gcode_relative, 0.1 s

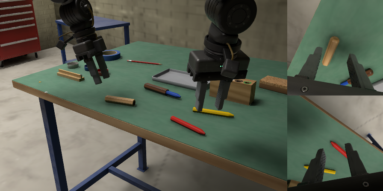R 648 -197 108, 5 18 -98, -87 49 5, 36. L 616 190 81, 14 -27 -95, 85 52 -2, 46. Camera 173 -542 381, 59 71 -40, 76 -65 -3

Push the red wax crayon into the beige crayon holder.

T1 G91 G1 X4.7 Y4.4 Z-5.8 A0.4 B-0.7 C3.6 S35.9
T2 G91 G1 X1.8 Y-2.0 Z-3.3 A-0.2 B-0.2 C-1.4 S46.3
